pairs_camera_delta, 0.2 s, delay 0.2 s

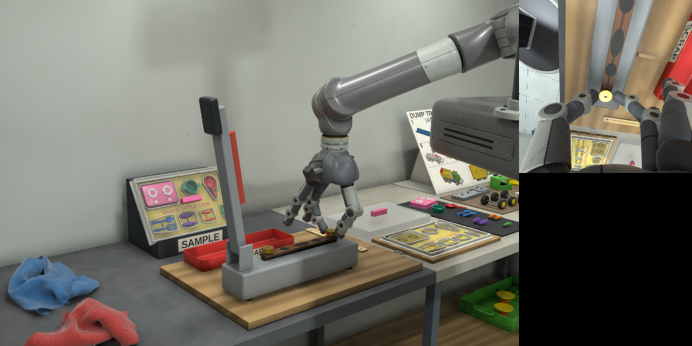R 160 118 1381, -1 97 23, -72 -16 68, 23, tips 0 -24 175, 30 103 173, 0 22 177, -30 95 176. Camera 543, 1 -97 -23

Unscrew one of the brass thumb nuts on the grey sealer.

position x=+0 y=+0 z=+1 rotation rx=-0.2 ry=+40.2 rz=+9.4 grip=+6 thumb thumb_x=+0 thumb_y=-3 thumb_z=+0 index index_x=+0 index_y=+15 index_z=-10 middle middle_x=+0 middle_y=+3 middle_z=+0 ring ring_x=+0 ring_y=+20 ring_z=-12
